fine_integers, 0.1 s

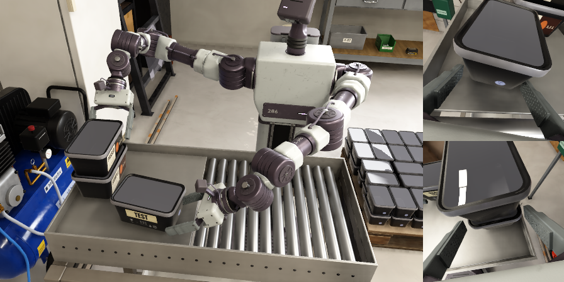R 414 -552 112, 73 4 -68, 6 -100 0, 104. L 624 -288 25, -4 -85 -53, -100 7 -4, 104. Camera 1259 -102 736, -80 -13 -58, -16 99 1
41370,-55153,11240,-28548,-810,-12475,10399,62385,-28801,2544,15295,-16802,8850,10400

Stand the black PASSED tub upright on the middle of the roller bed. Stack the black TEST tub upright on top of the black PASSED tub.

42683,-55096,10703,-28588,-837,-12488,10400,62296,-29786,2117,15303,-16794,8869,10400
